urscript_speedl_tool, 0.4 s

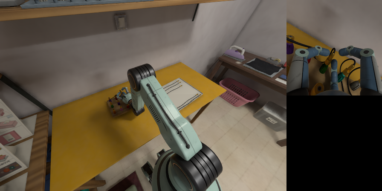R -194 613 587, -63 2 78, 78 0 63, 27, tips 0 -21 133, 19 11 133, -19 11 133. Base. Head -34 49. Camera 713, 0 75 66, 100 0 0

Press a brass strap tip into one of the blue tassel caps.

speedl(in_tool([0.110, 0.000, -0.027, 0.00, 0.00, 0.00]), a=5)
rq_move(208)
set_thumb([0.000, 0.000, 0.000])
set_index([0.000, 0.000, 0.000])
set_middle([0.000, 0.000, 0.000])
set_base([0.000, 0.000, 0.000])
set_head([0.00, 0.00])
